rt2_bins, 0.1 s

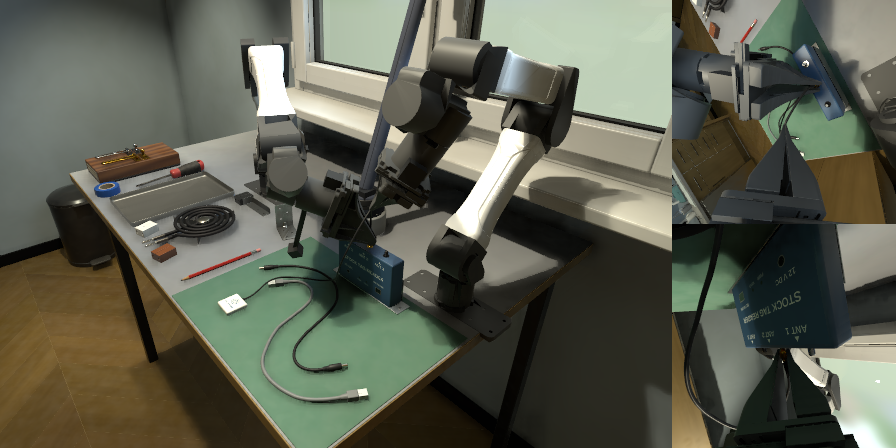R 154 174 107, -68 65 -35, -69 -72 2, 8. L 181 209 199, 37 -35 -86, -57 64 -51, 0. Camera 623 645 513, -56 -67 -49, -77 64 -1

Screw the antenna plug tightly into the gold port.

0 128 128 128 129 126 116 235 128 128 128 128 128 128 255
